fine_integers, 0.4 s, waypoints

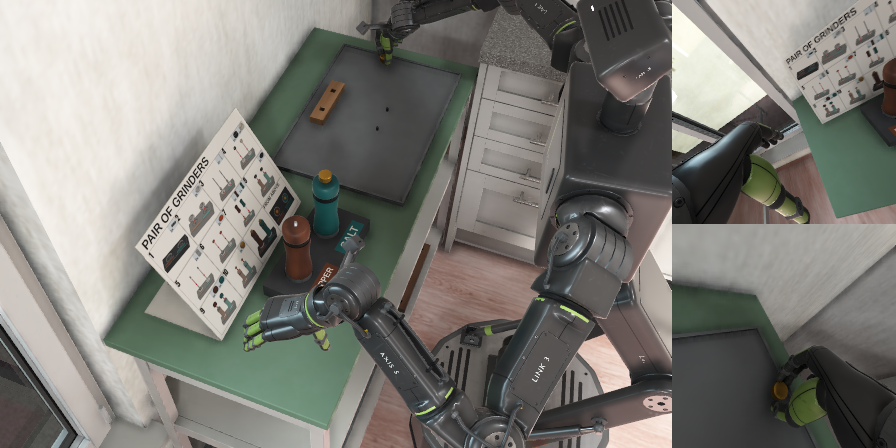R 502 -639 811, -1 -1 -100, 43 -90 1, 27, tips 15 26 125, 23 67 126, 7 69 125, -10 40 66, -22 39 59. L 475 368 1025, 0 0 -100, -100 0 0, 96, tips 15 12 123, 21 -106 124, 4 -106 125, -13 -107 122, -28 -104 102. Base. Camera 260 935 2085, 15 -60 -78, -97 -23 0
50230,-63920,81119,30534,6968,-181,2708,1466,2586,12457,2345,6721,12569,669,6869,12543,-977,4049,6596,-2150,3945,5897,47495,36753,102500,22204,-22190,-21,9600,1502,1196,12309,2111,-10564,12424,399,-10618,12530,-1256,-10691,12154,-2815,-10436,10223,0,0,0

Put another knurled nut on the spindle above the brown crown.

50223,-63921,81119,30540,6971,-183,550,1569,3777,12168,2254,5924,12383,570,6220,12357,-977,4049,6296,-2150,3945,5697,47496,36747,102506,22201,-22186,-5,9600,1500,1195,12310,2112,-10563,12425,399,-10616,12531,-1257,-10692,12153,-2816,-10435,10223,-3,-14,-2
